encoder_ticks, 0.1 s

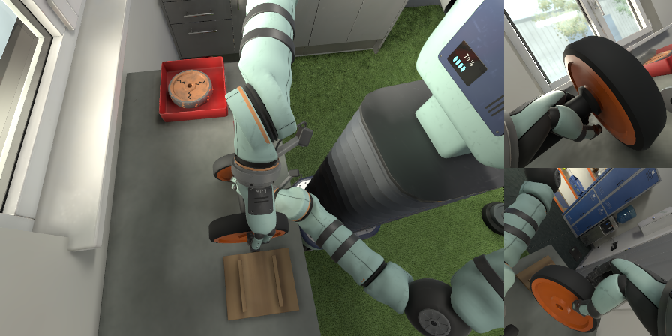R joints 92 22 -77 76 107 -57 -1, 493 127 1118, 18 -2 -98, 10 99 0, 27, tips 13 18 104, 17 58 105, 4 58 105. L joints 40 26 -68 83 -12 -31 103, 505 -27 887, 30 -46 -83, -85 28 -46, 0, tips 16 -29 105, 17 -35 76, 4 -25 65. Torso joints 364. Base. Camera 509 190 1521, -8 -38 -92, -97 23 -1
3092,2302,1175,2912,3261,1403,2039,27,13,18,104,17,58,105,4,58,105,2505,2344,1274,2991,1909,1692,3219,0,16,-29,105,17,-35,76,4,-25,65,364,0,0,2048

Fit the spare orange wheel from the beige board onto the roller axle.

3098,2395,1203,2982,3313,1359,2031,12,15,38,99,17,45,101,4,50,103,2505,2346,1273,2994,1913,1690,3219,0,16,-32,105,17,-34,75,5,-27,56,365,0,0,2048
